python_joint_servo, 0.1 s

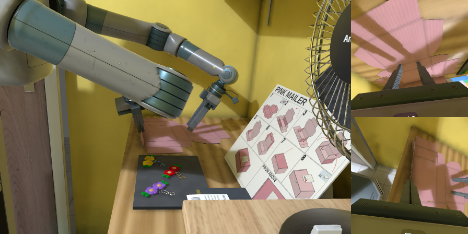R joints 66 0 -102 111 -139 66 18, 397 238 38, 16 49 -86, 96 11 24, 2. L joints 80 28 -106 60 -73 96 25, 604 286 35, -53 5 -85, -10 -99 1, 50. Torso joints 750. Base. Camera 426 -819 416, 10 95 -30, 100 -9 5
right.servo_j([1.151, 0.004, -1.772, 1.935, -2.419, 1.150, 0.321])
right.gripper.move(0.002)
left.servo_j([1.393, 0.489, -1.854, 1.045, -1.280, 1.674, 0.431])
left.gripper.move(0.050)
torso.move(0.750)
base.move(0.000, 0.000, 0.000)

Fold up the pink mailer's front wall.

right.servo_j([1.094, -0.045, -1.776, 1.990, -2.525, 1.299, 0.503])
right.gripper.move(0.000)
left.servo_j([1.393, 0.488, -1.854, 1.044, -1.280, 1.674, 0.431])
